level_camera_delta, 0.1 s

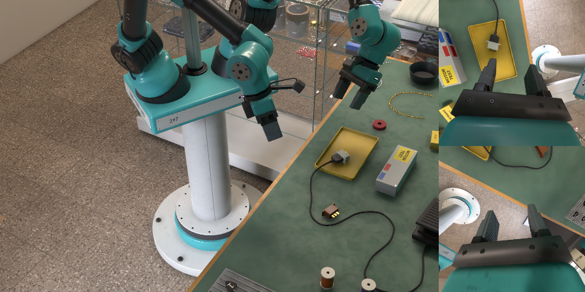R 69 1003 1206, 29 94 -19, 9 -22 -97, 56. L 284 1036 1356, -46 82 -35, -59 1 81, 54. Camera 1183, -4 66 75, 100 6 0

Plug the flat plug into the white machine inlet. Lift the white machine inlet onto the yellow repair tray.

done
